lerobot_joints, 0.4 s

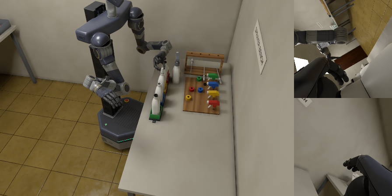R joints 19 31 65 121 51 -92 -51, 381 -499 309, 74 -20 -65, 62 -17 76, 96, tips 15 -12 123, 21 106 124, 4 106 125, -13 107 122, -28 104 102. L joints 84 20 -87 113 96 -75 -148, 400 30 215, 70 -69 -18, 70 71 1, 16, tips 13 -29 124, 23 -60 125, 6 -61 125, -10 -43 56, -22 -42 51. Torso joints 537. Base. Camera 1036 -1242 1331, -37 61 -71, 87 50 -3
{"right_j1.pos": 19.1, "right_j2.pos": 30.9, "right_j3.pos": 65.0, "right_j4.pos": 121.1, "right_j5.pos": 51.2, "right_j6.pos": -92.5, "right_j7.pos": -51.1, "right_grip.pos": 100, "right_thumb_x.pos": 15.0, "right_thumb_y.pos": -12.0, "right_thumb_z.pos": 123.1, "right_index_x.pos": 21.1, "right_index_y.pos": 105.7, "right_index_z.pos": 124.2, "right_middle_x.pos": 4.0, "right_middle_y.pos": 106.3, "right_middle_z.pos": 125.3, "right_ring_x.pos": -12.5, "right_ring_y.pos": 106.7, "right_ring_z.pos": 121.6, "right_little_x.pos": -28.1, "right_little_y.pos": 104.4, "right_little_z.pos": 102.2, "left_j1.pos": 83.9, "left_j2.pos": 20.0, "left_j3.pos": -87.0, "left_j4.pos": 113.2, "left_j5.pos": 95.9, "left_j6.pos": -75.3, "left_j7.pos": -148.0, "left_grip.pos": 17, "left_thumb_x.pos": 12.7, "left_thumb_y.pos": -29.5, "left_thumb_z.pos": 124.4, "left_index_x.pos": 23.2, "left_index_y.pos": -59.9, "left_index_z.pos": 125.0, "left_middle_x.pos": 5.8, "left_middle_y.pos": -61.2, "left_middle_z.pos": 125.5, "left_ring_x.pos": -10.0, "left_ring_y.pos": -43.3, "left_ring_z.pos": 56.0, "left_little_x.pos": -22.1, "left_little_y.pos": -42.3, "left_little_z.pos": 50.9, "t1.pos": 537.3, "forward.pos": 0.0, "left.pos": 0.0, "turn_left.pos": 0.0}

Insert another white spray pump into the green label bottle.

{"right_j1.pos": 19.1, "right_j2.pos": 30.8, "right_j3.pos": 65.0, "right_j4.pos": 121.1, "right_j5.pos": 51.2, "right_j6.pos": -92.5, "right_j7.pos": -51.1, "right_grip.pos": 100, "right_thumb_x.pos": 14.9, "right_thumb_y.pos": -12.0, "right_thumb_z.pos": 123.1, "right_index_x.pos": 21.1, "right_index_y.pos": 105.6, "right_index_z.pos": 124.3, "right_middle_x.pos": 3.9, "right_middle_y.pos": 106.3, "right_middle_z.pos": 125.3, "right_ring_x.pos": -12.6, "right_ring_y.pos": 106.7, "right_ring_z.pos": 121.6, "right_little_x.pos": -28.2, "right_little_y.pos": 104.3, "right_little_z.pos": 102.2, "left_j1.pos": 89.4, "left_j2.pos": 20.1, "left_j3.pos": -84.5, "left_j4.pos": 117.0, "left_j5.pos": 100.2, "left_j6.pos": -76.7, "left_j7.pos": -136.3, "left_grip.pos": 29, "left_thumb_x.pos": 14.7, "left_thumb_y.pos": -25.5, "left_thumb_z.pos": 124.4, "left_index_x.pos": 23.2, "left_index_y.pos": -67.9, "left_index_z.pos": 124.9, "left_middle_x.pos": 5.8, "left_middle_y.pos": -67.8, "left_middle_z.pos": 125.5, "left_ring_x.pos": -9.9, "left_ring_y.pos": -41.7, "left_ring_z.pos": 62.4, "left_little_x.pos": -21.5, "left_little_y.pos": -39.3, "left_little_z.pos": 55.3, "t1.pos": 537.5, "forward.pos": 0.0, "left.pos": 0.0, "turn_left.pos": 0.0}
